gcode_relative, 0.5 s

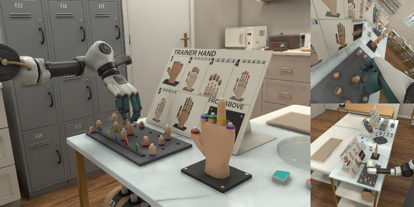R 478 -366 72, 0 0 -100, -11 -99 0, 26, tips 15 27 124, 24 67 125, 6 67 125, -10 40 66, -22 39 60. Base. Camera -164 -984 331, 76 60 -24, 61 -79 -5

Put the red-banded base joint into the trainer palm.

G91 G1 X1.1 Y-1.1 Z-27.3 A-0.3 B-0.1 C-4.1 S25.2
